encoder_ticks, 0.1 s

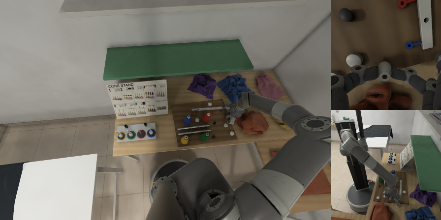R joints -3 76 38 79 -71 52 3, 608 289 38, 0 0 -100, 71 71 0, 19, tips 0 -24 157, 30 104 172, 0 18 159, -30 104 172. Torso joints 929. Base. Head 59 64. Camera -27 210 977, 23 37 -90, 86 -52 0
2010,2912,2477,2952,1241,2641,2084,19,0,-24,157,30,104,172,0,18,159,-30,104,172,929,0,0,2048,2718,2777

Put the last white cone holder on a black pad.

2008,2845,2498,3024,1232,2659,2117,4,0,-20,155,30,100,174,0,11,156,-30,102,173,929,0,0,2048,2716,2777
